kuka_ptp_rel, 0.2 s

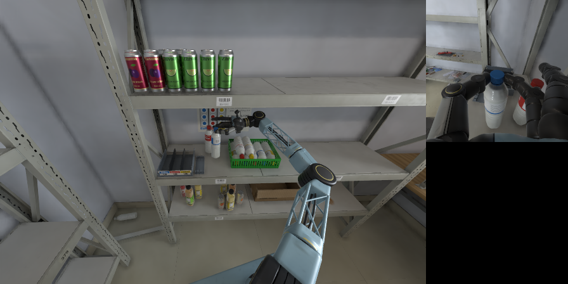R joints 60 91 106 75 -20 74 19, 814 -68 1191, 8 98 -17, 100 -8 -1, 22, tips 0 -24 175, 30 94 176, 0 22 177, -30 95 176. Torso joints 481. Base. Head -15 34. Camera 26 179 1652, 80 -22 -56, -27 -96 0

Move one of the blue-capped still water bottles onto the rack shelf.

PTP_REL {A1 0.03, A2 0.93, A3 -0.90, A4 0.11, A5 -0.24, A6 0.15, A7 -1.43}
GRIP(7.7)
